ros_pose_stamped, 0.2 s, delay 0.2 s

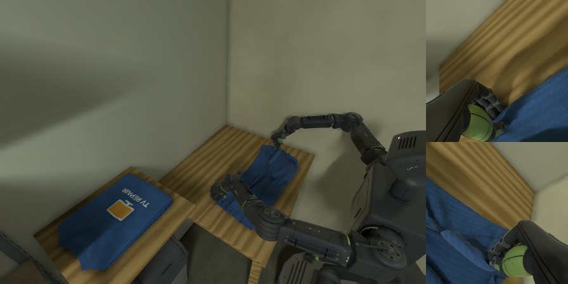R 530 -358 918, -20 -10 -98, 98 -11 -18, 0, tips 13 41 125, 22 50 126, 4 53 127, -12 47 122, -28 49 109. L 668 102 816, -11 0 -99, -99 10 11, 12, tips 15 -32 124, 21 -61 125, 4 -58 126, -13 -59 122, -28 -62 109. Base. Camera 282 708 1745, 46 -65 -60, -83 -56 -2
right_pose: {position: {x: 0.5300, y: -0.3584, z: 0.9179}, orientation: {x: -0.737, y: -0.666, z: 0.107, w: 0.029}}
right_gripper: {position: 0.0000}
right_thumb: {thumb_x: 0.0134, thumb_y: 0.0411, thumb_z: 0.1247}
right_index: {index_x: 0.0224, index_y: 0.0502, index_z: 0.1257}
right_middle: {middle_x: 0.0038, middle_y: 0.0532, middle_z: 0.1265}
right_ring: {ring_x: -0.0123, ring_y: 0.0468, ring_z: 0.1217}
right_little: {little_x: -0.0279, little_y: 0.0486, little_z: 0.1089}
left_pose: {position: {x: 0.6682, y: 0.1016, z: 0.8161}, orientation: {x: 0.669, y: -0.741, z: -0.036, w: 0.043}}
left_gripper: {position: 0.0121}
left_thumb: {thumb_x: 0.0151, thumb_y: -0.0322, thumb_z: 0.1244}
left_index: {index_x: 0.0213, index_y: -0.0607, index_z: 0.1254}
left_middle: {middle_x: 0.0037, middle_y: -0.0579, middle_z: 0.1257}
left_ring: {ring_x: -0.0127, ring_y: -0.0595, ring_z: 0.1216}
left_little: {little_x: -0.0276, little_y: -0.0618, little_z: 0.1093}
base: {forward: 0.0000, left: 0.0000, turn_left: 0.000}

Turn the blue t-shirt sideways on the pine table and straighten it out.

right_thumb: {thumb_x: 0.0189, thumb_y: 0.0730, thumb_z: 0.1088}
right_index: {index_x: 0.0190, index_y: 0.0329, index_z: 0.1171}
right_middle: {middle_x: 0.0048, middle_y: 0.0419, middle_z: 0.1211}
right_ring: {ring_x: -0.0122, ring_y: 0.0467, ring_z: 0.1216}
right_little: {little_x: -0.0278, little_y: 0.0492, little_z: 0.1089}
left_pose: {position: {x: 0.6625, y: 0.1024, z: 0.8151}, orientation: {x: 0.668, y: -0.741, z: -0.046, w: 0.052}}
left_gripper: {position: 0.0003}
left_thumb: {thumb_x: 0.0153, thumb_y: -0.0391, thumb_z: 0.1245}
left_index: {index_x: 0.0213, index_y: -0.0520, index_z: 0.1256}
left_middle: {middle_x: 0.0037, middle_y: -0.0483, middle_z: 0.1250}
left_ring: {ring_x: -0.0127, ring_y: -0.0514, ring_z: 0.1217}
left_little: {little_x: -0.0277, little_y: -0.0536, little_z: 0.1093}
